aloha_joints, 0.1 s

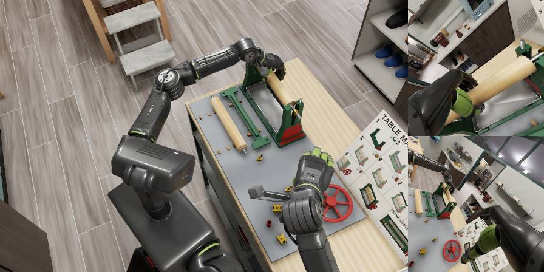R joints 134 68 -72 120 -73 80 -146, 349 -197 474, 29 17 -94, 81 47 34, 96, tips 15 -12 123, 21 106 124, 4 106 125, -13 107 122, -28 104 102. L joints 97 34 -89 55 89 -60 6, 690 251 211, 0 -1 -100, -96 28 0, 37, tips 15 -20 124, 22 -71 125, 4 -71 126, -13 -73 121, -27 -70 109. Torso joints 460. Base. Camera -44 -434 1310, 28 50 -82, 78 -61 -11
[1.688, 0.601, -1.550, 0.967, 1.546, -1.047, 0.099, 0.38, 0.015, -0.020, 0.124, 0.022, -0.071, 0.125, 0.004, -0.071, 0.126, -0.013, -0.073, 0.121, -0.027, -0.070, 0.109, 2.341, 1.190, -1.260, 2.097, -1.269, 1.398, -2.548, 1.00, 0.015, -0.012, 0.123, 0.021, 0.106, 0.124, 0.004, 0.106, 0.125, -0.013, 0.107, 0.122, -0.028, 0.104, 0.102, 0.460, 0.000, 0.000, 0.000]

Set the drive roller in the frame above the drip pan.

[1.642, 0.614, -1.561, 0.996, 1.526, -0.995, 0.117, 0.22, 0.014, -0.052, 0.114, 0.021, -0.056, 0.121, 0.005, -0.062, 0.123, -0.013, -0.069, 0.121, -0.027, -0.068, 0.109, 2.341, 1.192, -1.260, 2.100, -1.269, 1.397, -2.547, 1.00, 0.015, -0.012, 0.123, 0.021, 0.106, 0.124, 0.004, 0.106, 0.125, -0.013, 0.107, 0.122, -0.028, 0.104, 0.102, 0.461, 0.000, 0.000, 0.000]
